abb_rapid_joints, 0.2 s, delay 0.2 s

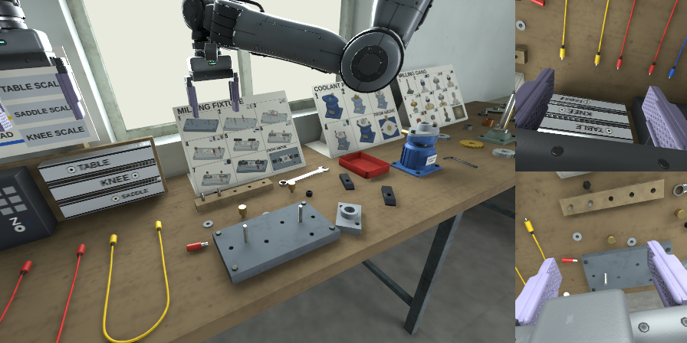R joints 12 -6 -41 100 11 -112 31, 400 32 285, 1 2 -100, 0 -100 -2, 94. L joints 61 78 -75 133 -84 -14 143, 304 350 341, 0 0 -100, 0 100 0, 94. Torso joints 682. Base. Camera -207 185 414, 82 -34 -46, -42 -90 -7
T_ROB_R: MoveAbsJ [12.2,-5.8,-40.8,99.8,10.7,-112.3,31.1], vmax, fine, tool0;
T_ROB_R: g_MoveTo 94.0;
T_ROB_L: MoveAbsJ [61.0,78.1,-75.3,132.6,-83.7,-13.6,143.0], vmax, fine, tool0;
T_ROB_L: g_MoveTo 94.0;
Set_torso [681.8];
Set_base [0.0,0.0,0.0];

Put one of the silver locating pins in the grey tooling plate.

T_ROB_R: MoveAbsJ [6.4,-6.6,-26.2,101.5,-4.8,-107.6,31.7], vmax, fine, tool0;
